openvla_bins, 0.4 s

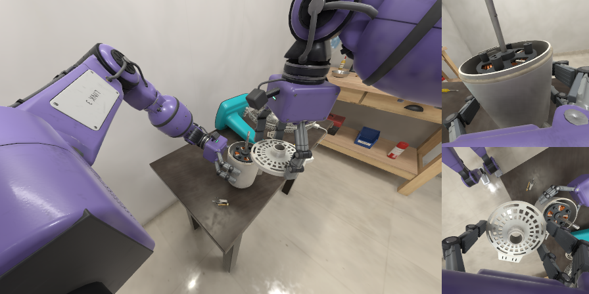R 132 17 342, 0 78 63, -10 -62 77, 115. L 90 72 565, 84 50 -23, -51 54 -67, 120. Camera 500, 0 -78 -63

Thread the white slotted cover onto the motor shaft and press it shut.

128 128 128 128 128 128 222 128 133 132 126 132 123 255
